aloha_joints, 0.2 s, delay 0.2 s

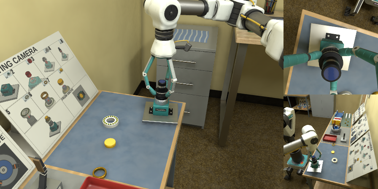R joints 101 73 -84 114 -85 98 145, 449 -309 102, 0 1 -100, 25 97 0, 39, tips 0 -26 199, 25 8 199, -19 18 199. Torso joints 246. Base. Camera 319 485 582, 21 -82 -52, -97 -25 0
[1.764, 1.275, -1.465, 1.985, -1.492, 1.710, 2.538, 0.23, 0.000, -0.026, 0.199, 0.025, 0.008, 0.199, -0.019, 0.018, 0.199, 0.246, 0.000, 0.000, 0.000]

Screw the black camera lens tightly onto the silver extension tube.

[1.766, 1.274, -1.464, 1.985, -1.490, 1.712, 2.552, 0.24, 0.000, -0.027, 0.199, 0.026, 0.009, 0.199, -0.021, 0.019, 0.199, 0.246, 0.000, 0.000, 0.000]
